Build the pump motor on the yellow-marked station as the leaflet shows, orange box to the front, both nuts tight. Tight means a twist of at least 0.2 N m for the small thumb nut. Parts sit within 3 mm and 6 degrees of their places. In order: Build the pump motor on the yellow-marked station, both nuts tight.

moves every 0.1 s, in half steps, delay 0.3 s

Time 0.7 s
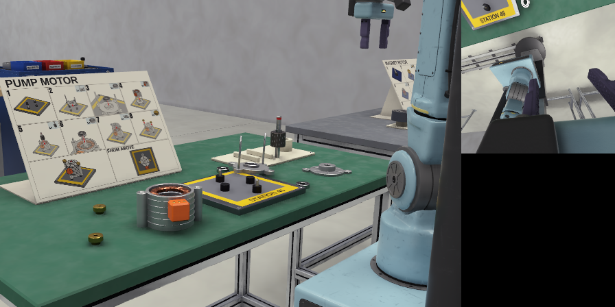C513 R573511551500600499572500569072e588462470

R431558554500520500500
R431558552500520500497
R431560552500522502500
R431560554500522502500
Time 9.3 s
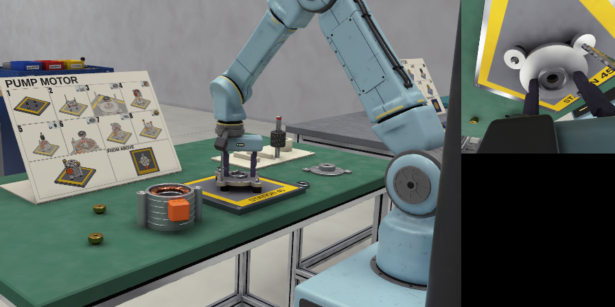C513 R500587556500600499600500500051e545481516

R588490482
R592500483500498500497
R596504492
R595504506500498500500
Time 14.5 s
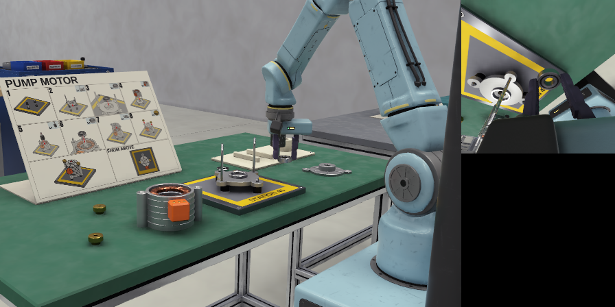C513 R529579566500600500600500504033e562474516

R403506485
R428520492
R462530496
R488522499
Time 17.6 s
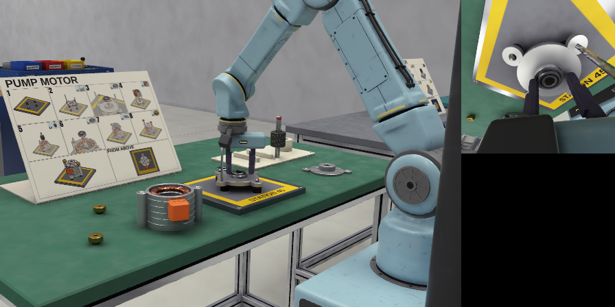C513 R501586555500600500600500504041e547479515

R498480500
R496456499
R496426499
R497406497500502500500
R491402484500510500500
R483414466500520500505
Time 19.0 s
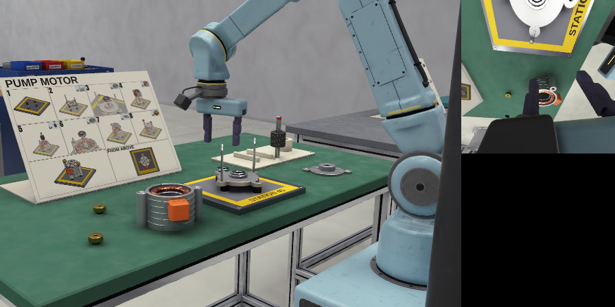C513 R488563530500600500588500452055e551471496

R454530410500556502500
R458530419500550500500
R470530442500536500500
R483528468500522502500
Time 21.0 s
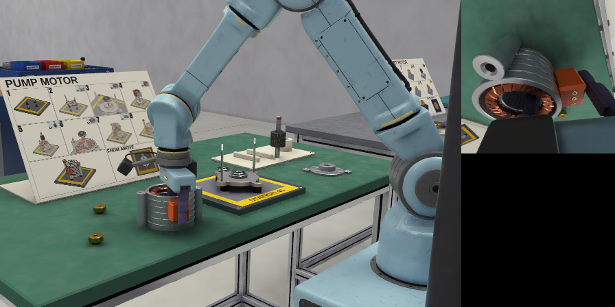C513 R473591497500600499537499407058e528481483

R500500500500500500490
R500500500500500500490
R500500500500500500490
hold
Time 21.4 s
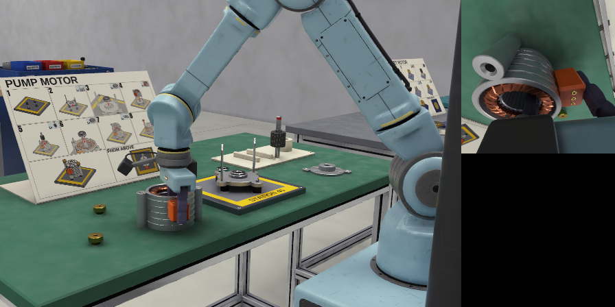C513 R473591497500600499537499407051e528481483

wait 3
R500484500e511494506
R500464500
R500434502
R500408502
R503386505502498502500
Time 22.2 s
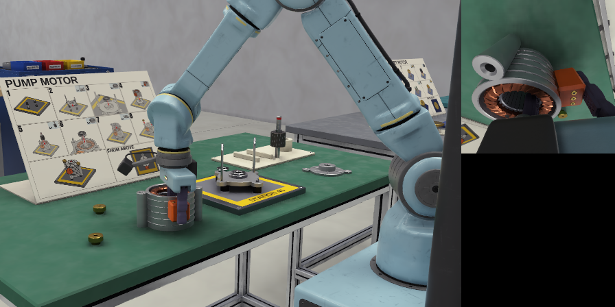C513 R473591497500600498537499407051e529481484

R509382514502496502500
R524396538502492502500
R538424560502488500500
R548444578502484500500
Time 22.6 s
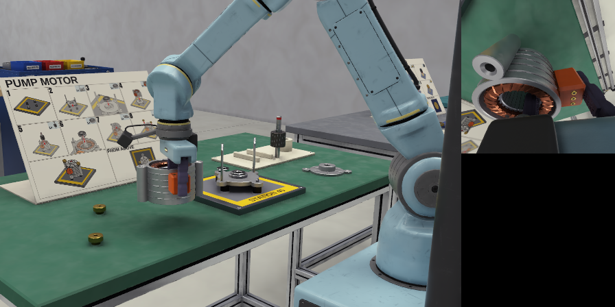C513 R473575497501600498537498407051e538475483

R555462584502482502500
R559470587502482502500
R557470586502482500500
R559470587504482501500
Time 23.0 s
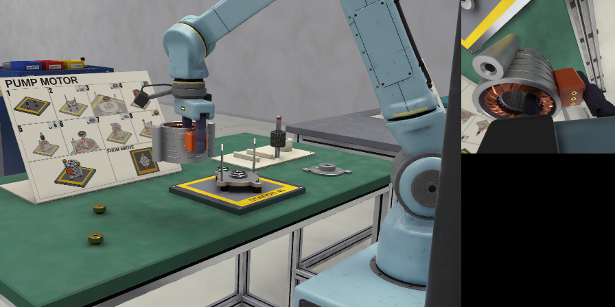C513 R481559509501600498546498411051e549470485

R557472584502482502500
R558470589502482502500
R555474586502482500500
R551484577504484501500
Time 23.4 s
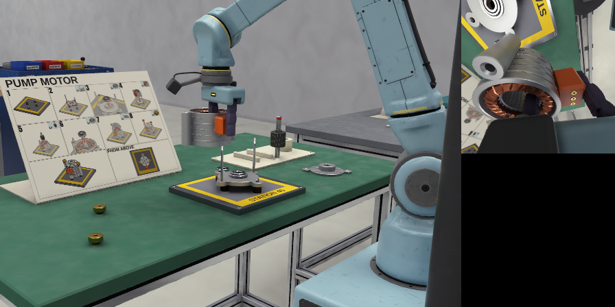C513 R494554528500600497558498419051e556468490

R546496563502486500500
R528508539502492500500
R512514519
R501508504502498502500
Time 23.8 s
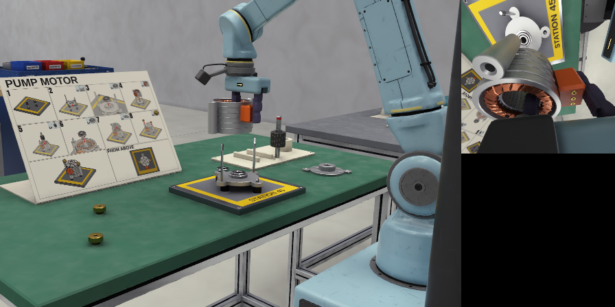C513 R506552546500600497569498428051e559468495

hold
hold
R500488498
hold
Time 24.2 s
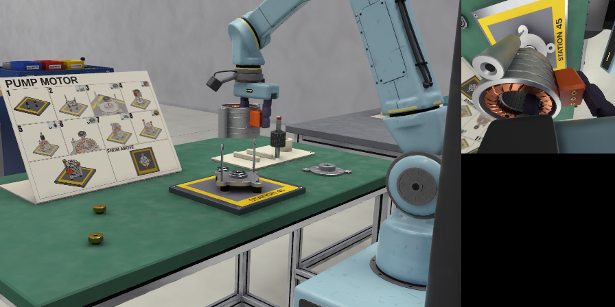C513 R510555552501600497572497430051e558469498

hold
R500488498503500503500
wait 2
R502490500
hold
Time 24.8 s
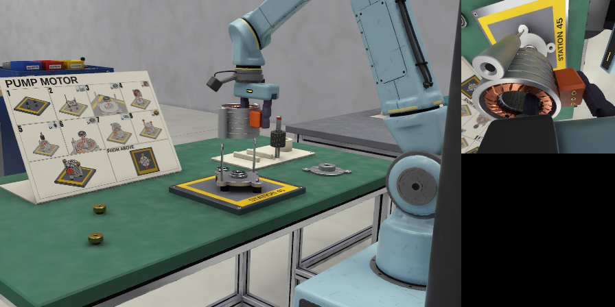C513 R509555552500600498572498431051e559469498

hold
R500492500
R500496500
R500500498
R500500498
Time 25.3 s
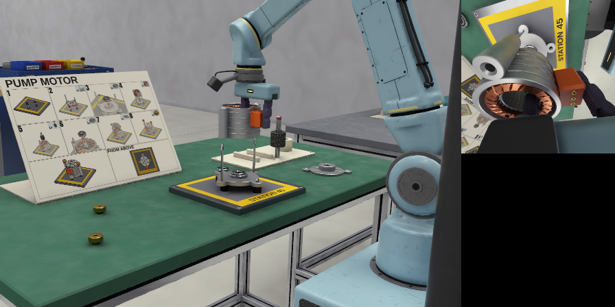C513 R510555552500600498572499431051e559469498

R500500500
R502500500
R502500498
R500500498
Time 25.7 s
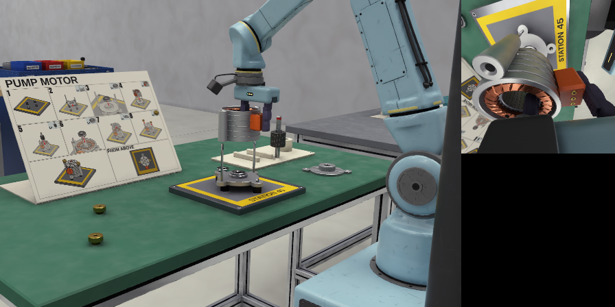C513 R510557552500600498572499431051e558469498

R500502500
R500502500
R500500500
R500498500
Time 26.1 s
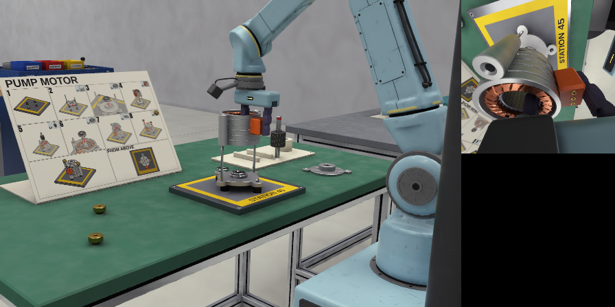C513 R510559552500600498572499431051e558469499

hold
R502490498
hold
hold
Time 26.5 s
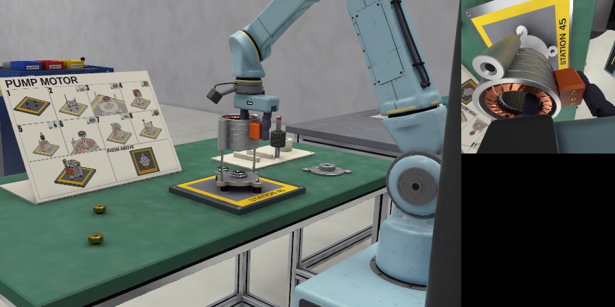C513 R510562552500600498572499431051e557470500

R500504500
R500518500
R500526500
R500524500
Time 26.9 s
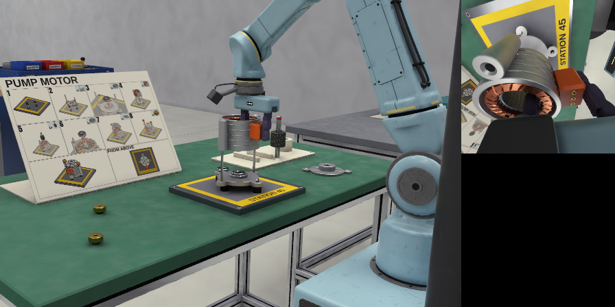C513 R510562552500600498572499431051e557470500

R502526498
R500526498
R500526498
R500522500
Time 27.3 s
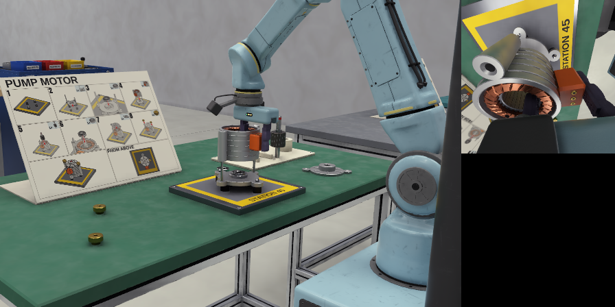C513 R510570552500600498572499431051e554472502

R502514500
R502508500
R500506498
R500504498
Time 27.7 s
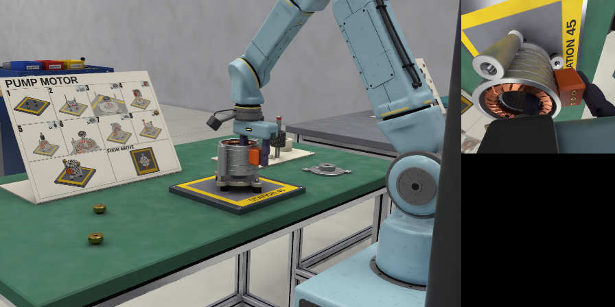C513 R510578552500600498572499431051e550474505

hold
hold
R500490500
hold
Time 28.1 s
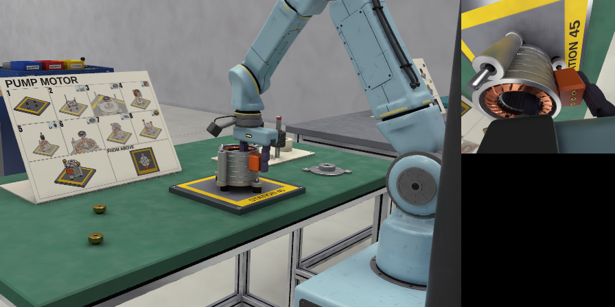C513 R510581552499600498572499431051e549475506

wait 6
R500490500502500502510
R500500500500500500507
hold
hold
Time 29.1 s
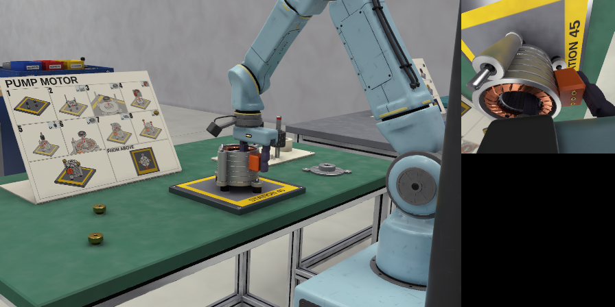C513 R510581552500600498572499431051e549475506

hold
hold
hold
hold
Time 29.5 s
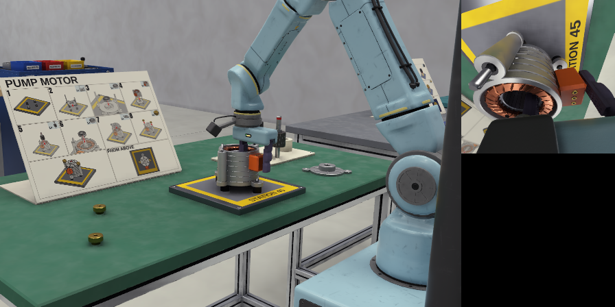C513 R510581552500600498572499431058e549475506

R500484500
R498464502
R497434503
R500414508500498500497
R509412526500490500500
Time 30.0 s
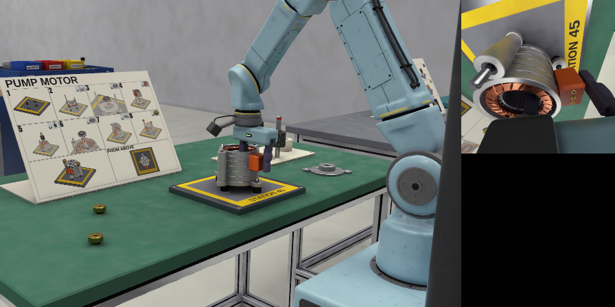C513 R510580552500600498572499431058e549474506

R517426551500482500494
R522456577500474498500
R528480594500466498496
R529498601500464500500
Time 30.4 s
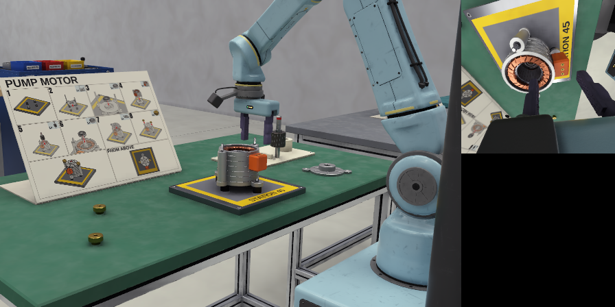C513 R510562555499600498575499433055e556471501

R531502601502466500496
R532502599502464498500
R530502599502464498496
R530502599502466500500
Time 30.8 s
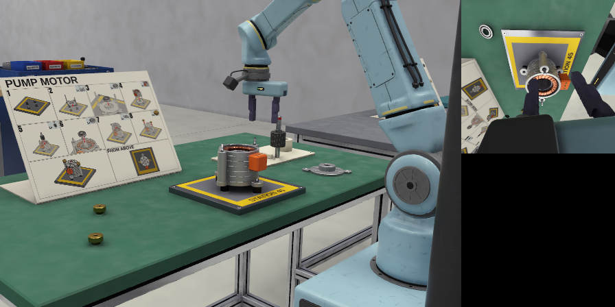C513 R516556574500600498588499453048e556474511

R532502599502464500496
R529502601500464500500
R529502601500464500496
R529502601502464500500
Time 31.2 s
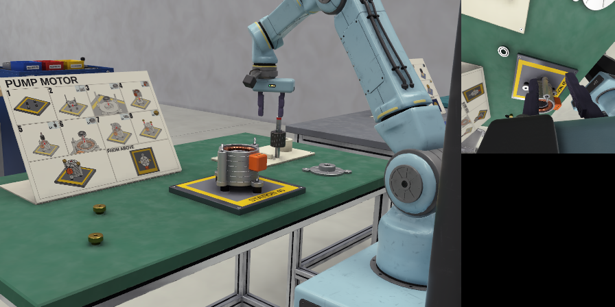C513 R523556596501600499598499478040e556481526

R528502596502466500496
R526504586502470500500
R521506572502474500500
R517506563502476498500
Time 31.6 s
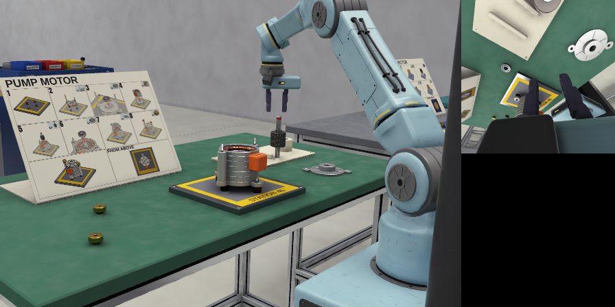C513 R529557618501600499600500506032e557494543

R514514550500482498500
R509518533500490500500
R505512515500494500500
hold
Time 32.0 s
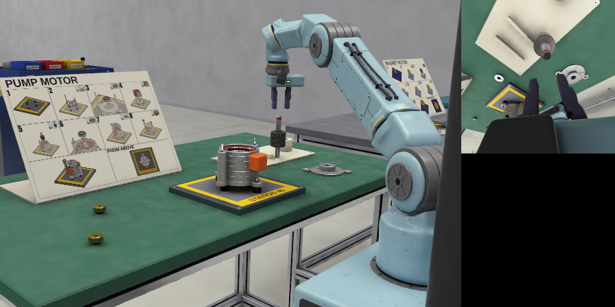C513 R534558635501600500596499527028e559511557

hold
hold
hold
hold
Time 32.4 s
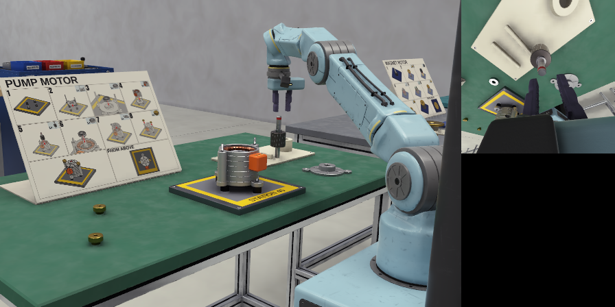C513 R536560639501600500595499532028e559519562

R498500502
hold
R500500502
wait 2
R500502500
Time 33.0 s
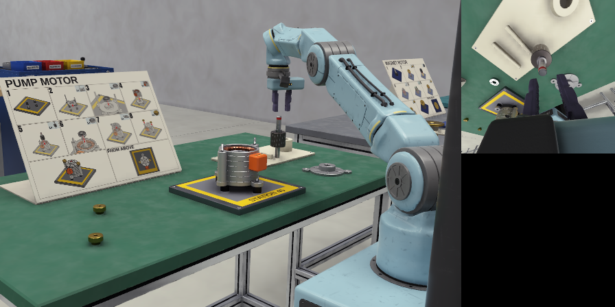C513 R535560639501600500595499532028e559519562

R498514502500500502500
R493530503500500502496
R495544503500500502500
R500546502
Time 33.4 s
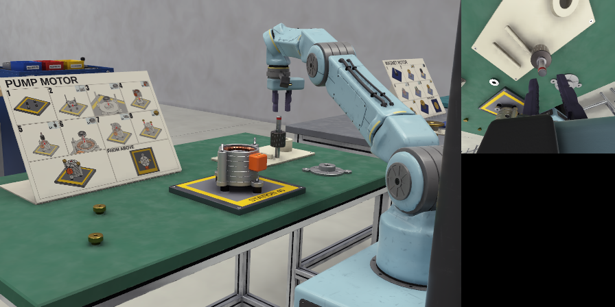C513 R535561640501600500595499532028e559520562

R502536500
R502526500500500500496
R502514500
R504506501
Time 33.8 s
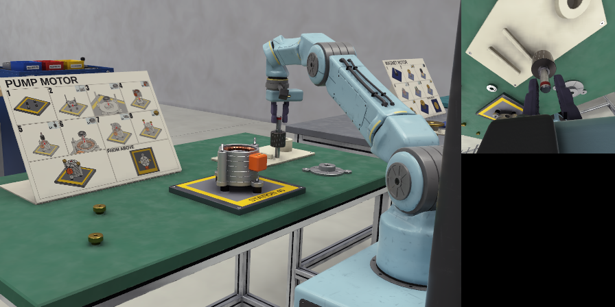C513 R535570640500600499595501532024e559520562

hold
hold
R500500500500500500480
hold
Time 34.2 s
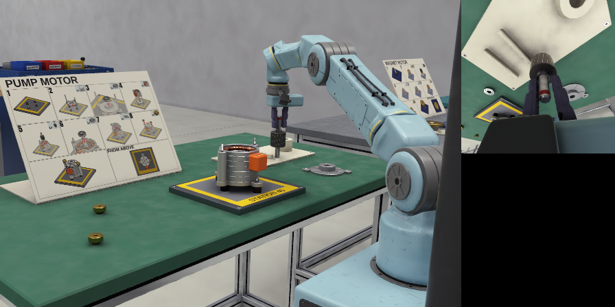C513 R535573640499600499595501532020e560520562

hold
hold
hold
hold
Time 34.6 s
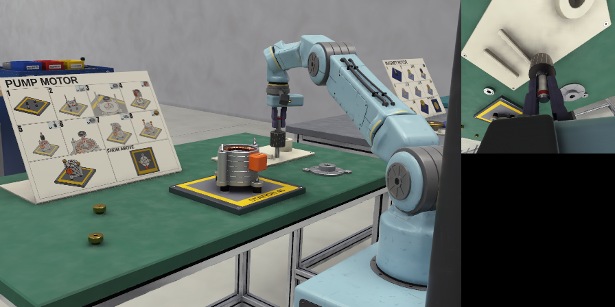C513 R535573640499600500595501532014e560520562

R498478498
R496456489
R487434464
R479426438
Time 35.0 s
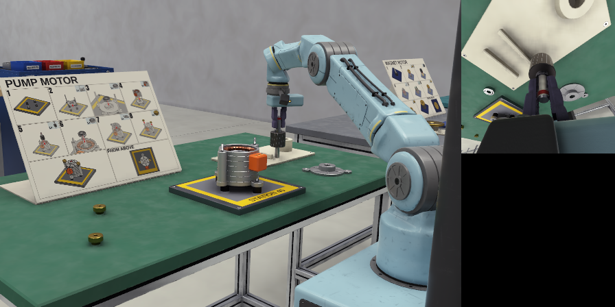C513 R535572640500600499595501532014e560520562

R471432420
R468450411
R465458406
R466456404
